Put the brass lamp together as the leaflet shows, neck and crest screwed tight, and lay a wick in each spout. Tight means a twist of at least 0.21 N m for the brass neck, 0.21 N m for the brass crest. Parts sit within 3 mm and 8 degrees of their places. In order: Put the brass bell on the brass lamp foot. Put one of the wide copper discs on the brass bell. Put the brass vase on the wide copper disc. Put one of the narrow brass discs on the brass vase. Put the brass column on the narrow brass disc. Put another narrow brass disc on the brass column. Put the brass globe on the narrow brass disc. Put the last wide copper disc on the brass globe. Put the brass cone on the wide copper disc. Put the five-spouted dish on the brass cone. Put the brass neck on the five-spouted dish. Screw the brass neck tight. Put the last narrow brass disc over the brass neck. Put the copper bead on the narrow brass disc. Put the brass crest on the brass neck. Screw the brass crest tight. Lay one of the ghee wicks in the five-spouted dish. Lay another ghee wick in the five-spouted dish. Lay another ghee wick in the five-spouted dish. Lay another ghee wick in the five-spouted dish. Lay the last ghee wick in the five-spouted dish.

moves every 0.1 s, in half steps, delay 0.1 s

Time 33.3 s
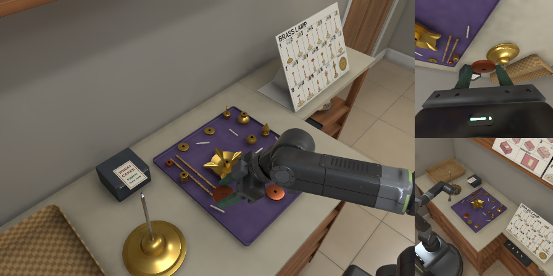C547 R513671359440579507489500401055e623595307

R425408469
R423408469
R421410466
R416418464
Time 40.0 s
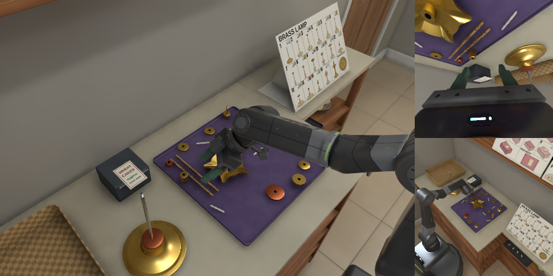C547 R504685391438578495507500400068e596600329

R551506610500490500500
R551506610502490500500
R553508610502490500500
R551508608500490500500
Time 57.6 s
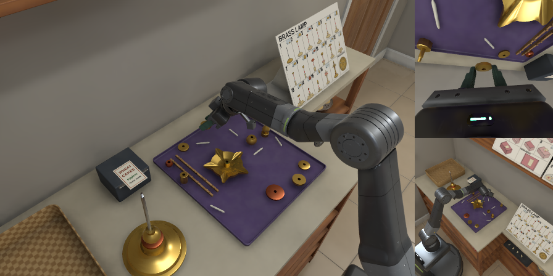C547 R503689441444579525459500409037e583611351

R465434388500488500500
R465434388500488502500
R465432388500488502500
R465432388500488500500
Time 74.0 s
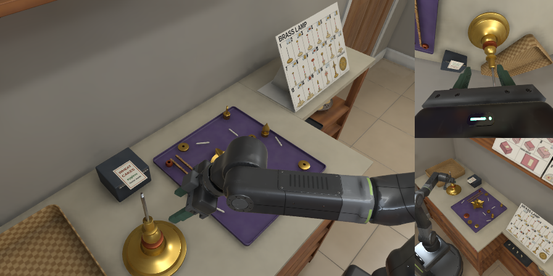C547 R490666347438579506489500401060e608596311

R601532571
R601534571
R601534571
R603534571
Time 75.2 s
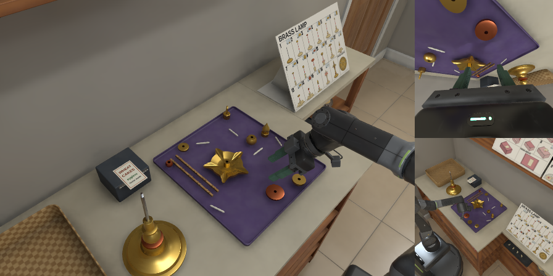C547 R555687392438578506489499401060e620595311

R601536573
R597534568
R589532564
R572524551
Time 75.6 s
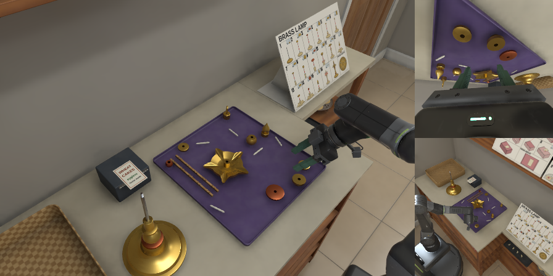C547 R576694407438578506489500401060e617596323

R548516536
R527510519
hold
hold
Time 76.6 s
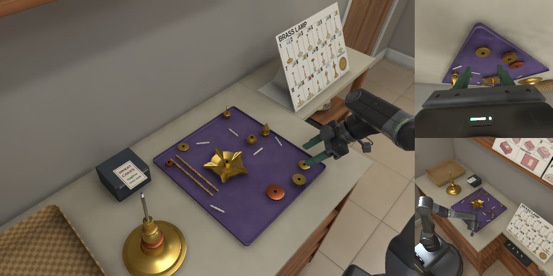C547 R585697414439579506489500401060e618598333

hold
hold
R500512500
R500526500
R498540498
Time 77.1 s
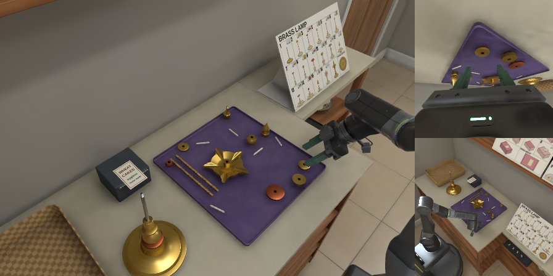C547 R585698414439579506489500401060e618598333

R498546498
R500540498
R500526498
R500512498
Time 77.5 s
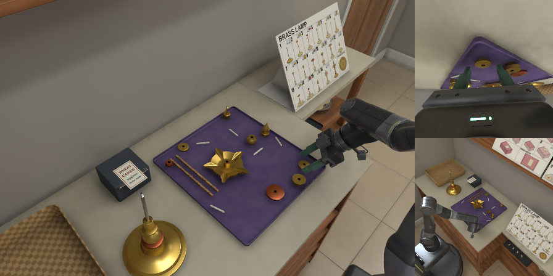C547 R584707414439579506489499401060e617599339

hold
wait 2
R500498498500500500460
R500498498500500500460
R500500500502500500460
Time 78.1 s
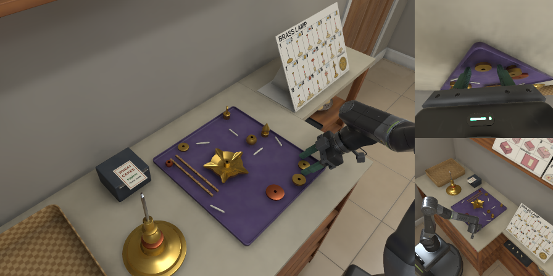C547 R585709414439579506489500401060e617600340

R498500500502500500460
R498500498500500500463
hold
R500492498
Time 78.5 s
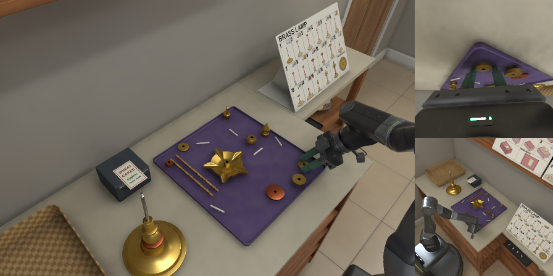C547 R584709414439579507489500401037e617600340

R500478498
R492458494
R481438487
R463428476
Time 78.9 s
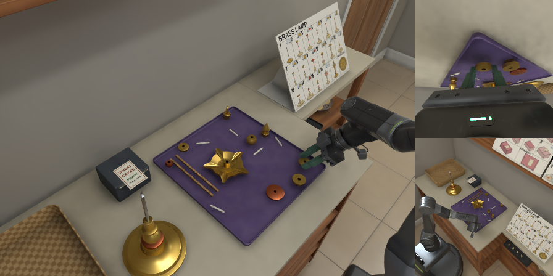C547 R583703413439579507489500401037e618599337

R442430461
R424436451
R414440444
R409442442
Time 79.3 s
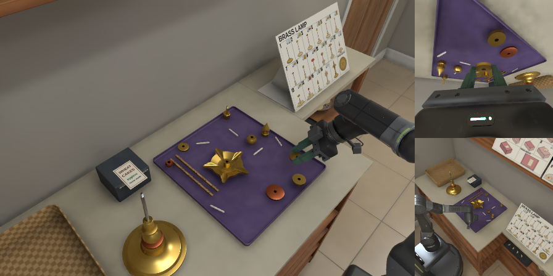C547 R570689405439579507489500401037e618596322

R407444440
R405444440
R405446438
R405446438
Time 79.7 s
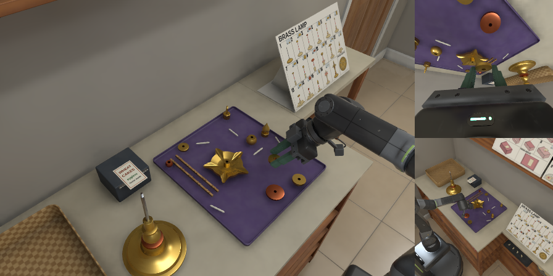C547 R550677392439579507489500401037e620595310

R407446440
R407446440
R405446440
R405444440
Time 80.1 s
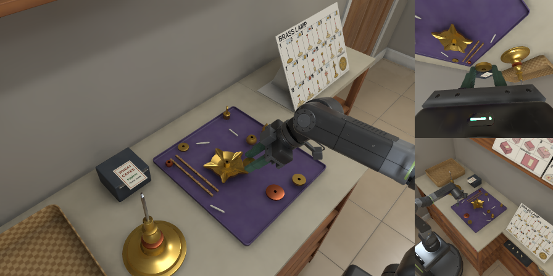C547 R530666379439579507489500401037e624595306

R405446440
R407446440
R407446440
R407446440
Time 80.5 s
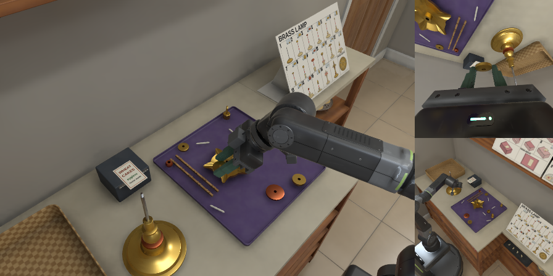C547 R510654366439579507489500401037e621595308

R405448440
R405450440
R403454440
R407464440
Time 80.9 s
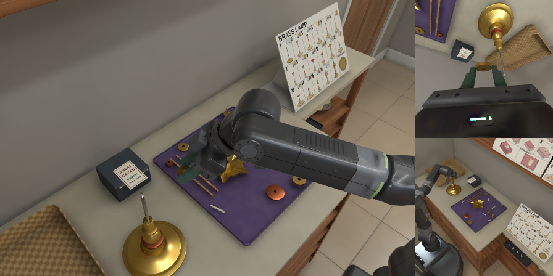C547 R489643353439579507489500401037e611595311

R413476442
R430486455
R453494470
R475498485
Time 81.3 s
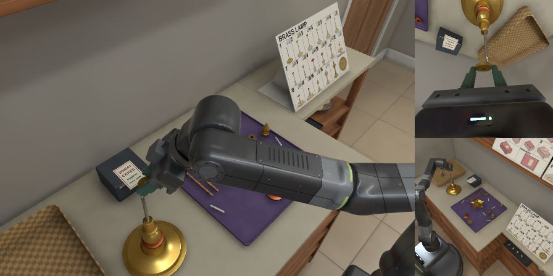C547 R473639343439579507489500401037e597597311

hold
hold
R504498500
hold
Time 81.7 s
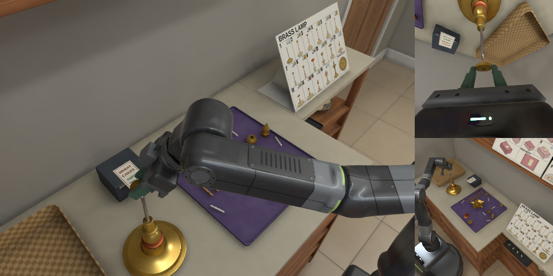C547 R470639341439579507489500401037e595598311

hold
hold
R506498502
hold
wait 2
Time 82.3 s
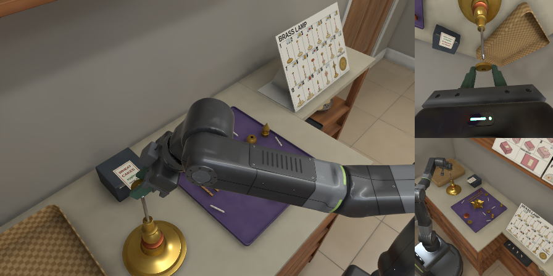C547 R470639342439579507489500401037e595598311

R500510500
R500522500
R500528498
R502524498
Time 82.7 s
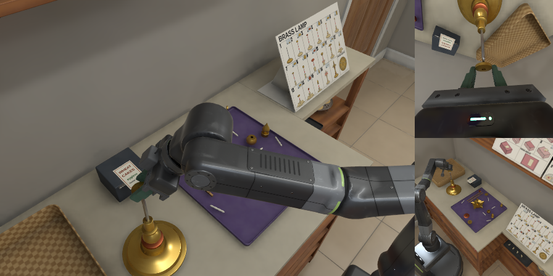C547 R470642342439579507489500401037e595598311

R504526500
R502528500
R502542500
R502558500
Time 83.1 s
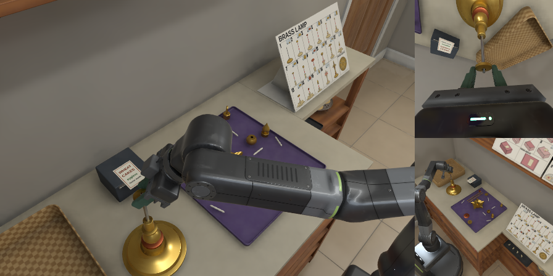C547 R470649341439579507489500401037e595598311

R502568500
R502570500
R502564500
R502554500
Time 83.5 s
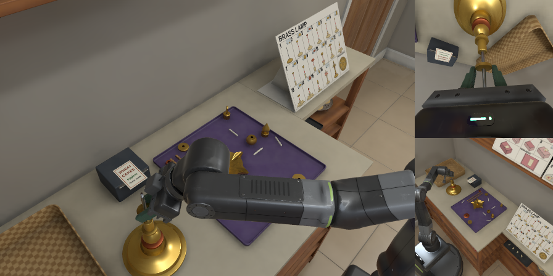C547 R470663341439579507489500401037e593598311

R502536500
R502522500
R502510500
hold
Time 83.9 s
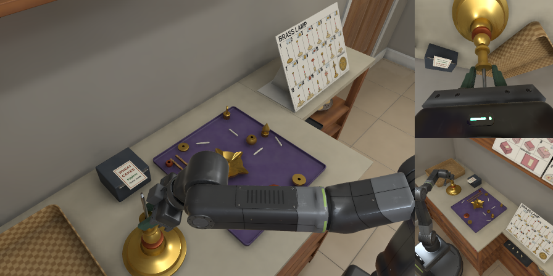C547 R470671341439579507489500401037e591599312

hold
R502500500500500500516
hold
hold
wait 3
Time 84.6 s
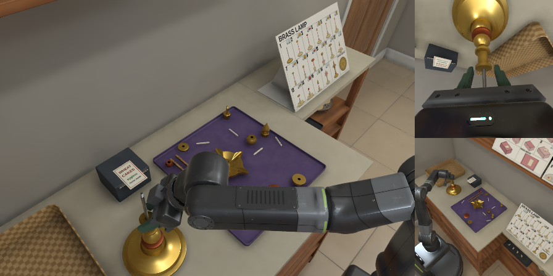C547 R470671341439579507489500401053e591599312

R508492500
R516480499
R530464499
R542450500
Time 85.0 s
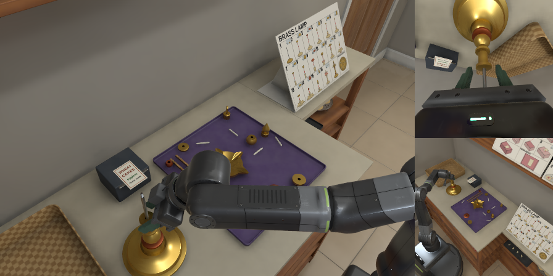C547 R471669341439579507489500401053e593599311

R555452514500504500500
R562470537500508498500
R565494565500512500500
R568516587500514500500
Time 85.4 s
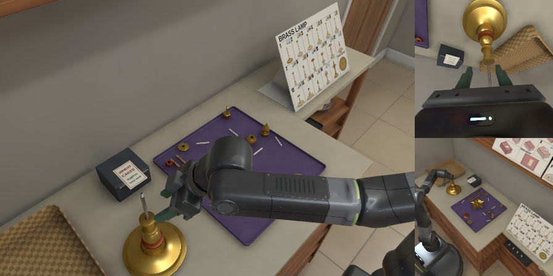C547 R482661345439579509486500401053e604596311

R571530603500518500500
R569536607500520500500
R569538609500520498500
R569540609500518498500
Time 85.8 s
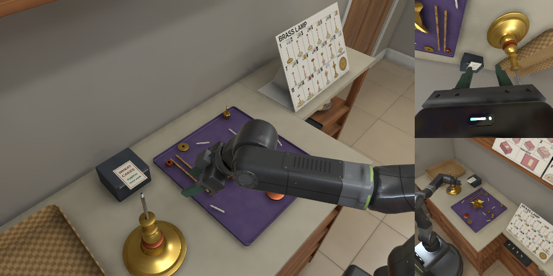C547 R496666365440578516474500403053e610595312

R569540609502520500500
R569540609502520500500
R569538607500520500500
R569538609500520498500
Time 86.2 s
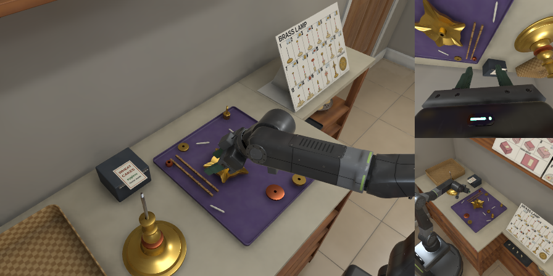C547 R511675388443578524461500408053e609596316

R567538609502520498500
R567540609502520500500
R569540607500520500500
R569540609500520498500
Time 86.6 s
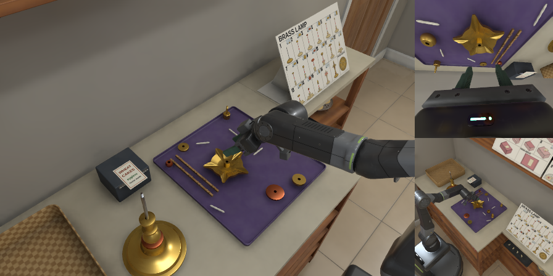C547 R525683411447579531449500414053e605597324

R565538605502518498500
R562534597502518500500
R551526576502514500500
R536518552500510500500
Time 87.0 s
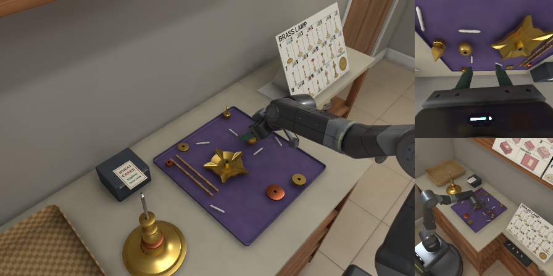C547 R539691433451579538438500422053e602600336

R519510529500506500500
hold
hold
hold
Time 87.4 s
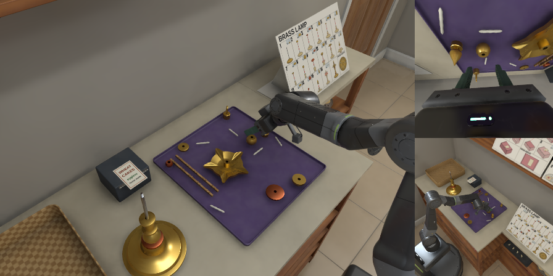C547 R544694441453579540434499425053e601602342

hold
hold
R498498496
hold
hold
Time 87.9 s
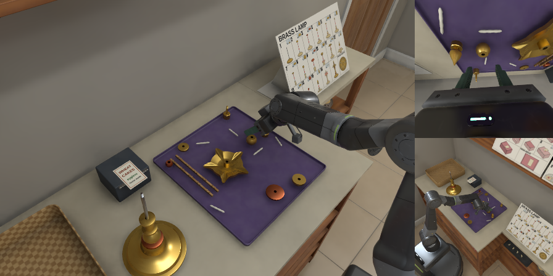C547 R544694441453579540434500425053e601602341

hold
R500508498
R500518498
R500532498
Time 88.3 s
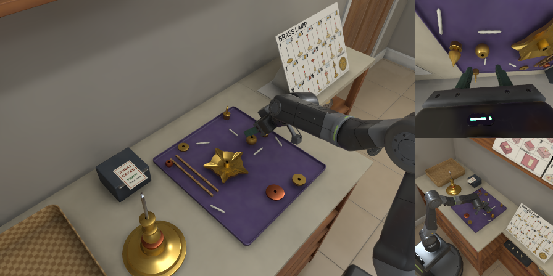C547 R544695441453579540434500425053e600602341

R500542498
R500546498
R500540498
R502530498
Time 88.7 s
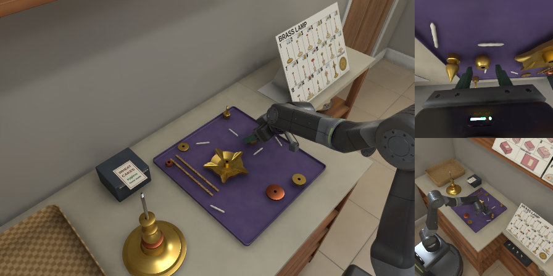C547 R544704441453579540434500425053e598604345

R502518498
R500508498
hold
hold
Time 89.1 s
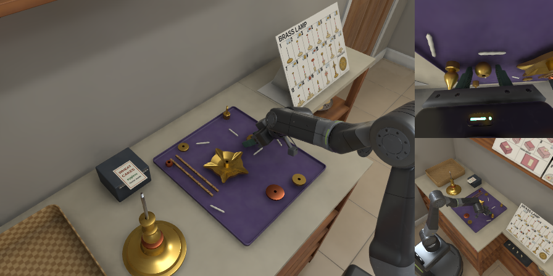C547 R544708441453579540434500425053e597605347

hold
R500498498500500500460
R500498498500500500460
R502498498500500500460
hold
R500498500502500500464
R500498500
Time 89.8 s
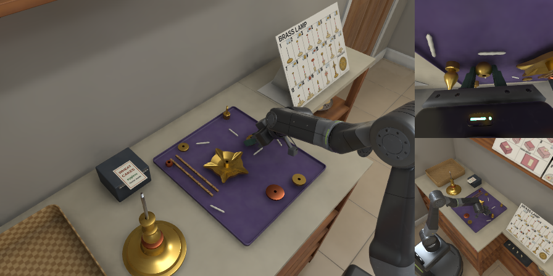C547 R544708441453579540434500425036e597605347

R500490498
R502478498
R496456492
R487436479500498500500
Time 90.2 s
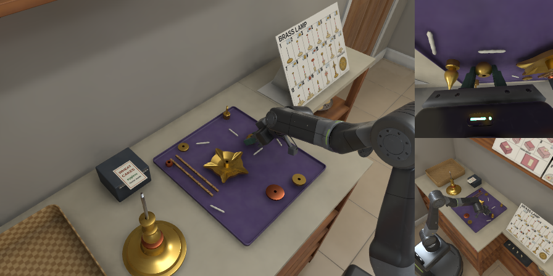C547 R544706441454579541434500425036e597605346

R474422461500492500500
R459422442500488500500
R447428428500486500500
R440434415500484500500
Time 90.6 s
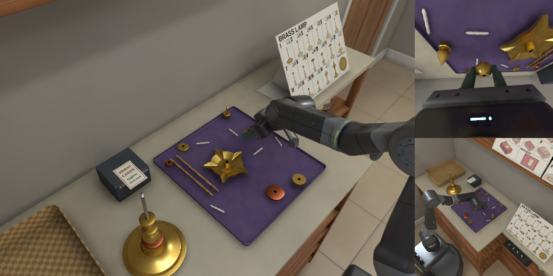C547 R538692433452579538438500422036e601601337

R436438411500482500500
R434438409500482502500
R434438409500482502500
R434440407500482500500
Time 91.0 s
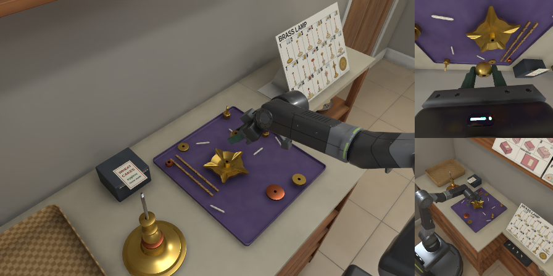C547 R525679415448579532448500415036e604597325

R434440409500480500500
R434438409500480502500
R434438409500482502500
R432438409500482500500
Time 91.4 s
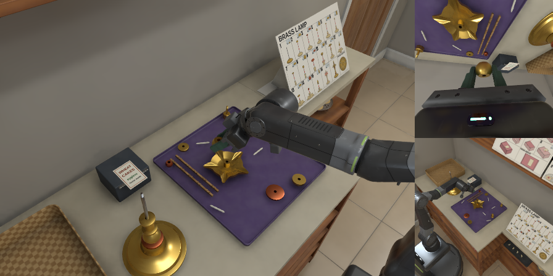C547 R511666396444579525460501408036e607596318

R434440409498482500500
R434440409498480502500
R434440409500480502500
R434440409500482500500
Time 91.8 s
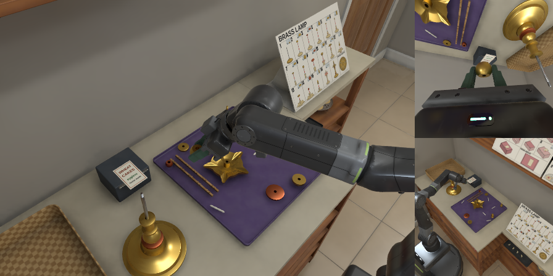C547 R496653377441579517472500404036e607596315

R432444409500484500500
R432448407500484502500
R434458409500486502500
R438470415498490502500
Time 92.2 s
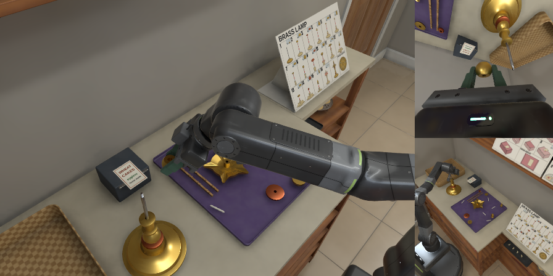C547 R482642357440579510484501401036e602597313

R449484430498494502500
R466494452
R485496475
R496498492
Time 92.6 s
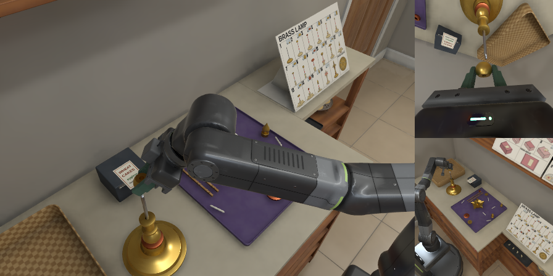C547 R471638342439579507489500401036e595598311

hold
R502498500
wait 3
R504496502
hold
